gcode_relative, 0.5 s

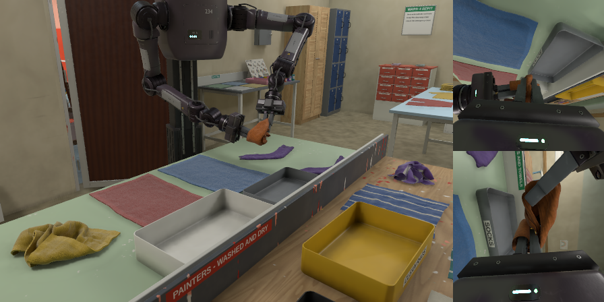R 491 55 194, 83 49 -26, 24 11 96, 4. L 464 123 211, 36 -47 -81, 81 59 2, 9. Base. Camera 1564 -671 562, -83 46 -31, 49 87 0

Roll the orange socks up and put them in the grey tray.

T1 G91 G1 X-0.5 Y0.0 Z-0.3 A5.9 B3.7 C-1.6 S5.2
T2 G91 G1 X4.3 Y-3.8 Z-3.7 A-3.1 B-1.3 C0.0 S6.3
